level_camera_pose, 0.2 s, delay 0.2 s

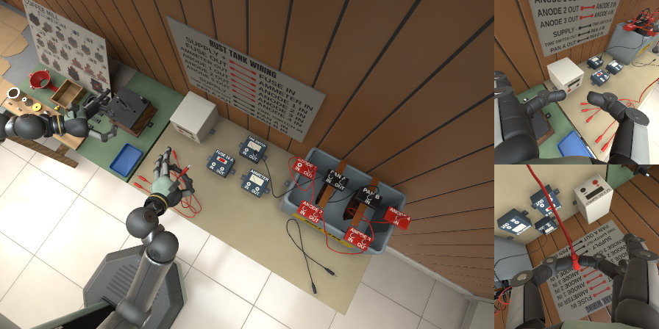R -207 894 224, 24 65 72, -68 -41 60, 6, tips 0 -15 127, 23 78 145, 0 9 131, -23 78 145. L -440 902 400, 86 43 27, 31 -2 -95, 29, tips 0 24 129, 23 -102 130, 0 -23 131, -23 -101 131. Base. Camera 1969, -1 96 27, 100 1 0
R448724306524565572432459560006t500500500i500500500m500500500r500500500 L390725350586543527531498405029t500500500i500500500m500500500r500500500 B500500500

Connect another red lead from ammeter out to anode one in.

R459707302535553577451441564000t500504498m500492495r500499500 L400729334586544526530499404029i500498499r500498498
